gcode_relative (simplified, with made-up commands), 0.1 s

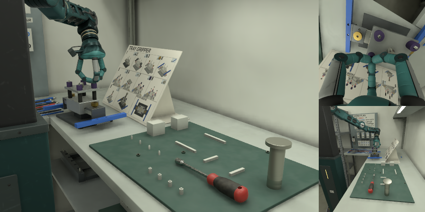R 386 -402 148, 0 0 -100, 100 -9 0, 5, tips 0 -11 136, 8 5 137, -10 6 137. Base. Camera -711 -10 361, 82 -51 -26, -53 -85 0

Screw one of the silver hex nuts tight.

G91 G1 X0.0 Y0.0 Z0.0 A0.2 B-0.1 C5.1 S6.3
M100 (thumb) 0.0 -1.4 0.0
M100 (index) 1.0 0.5 0.1
M100 (middle) -1.1 0.5 0.2
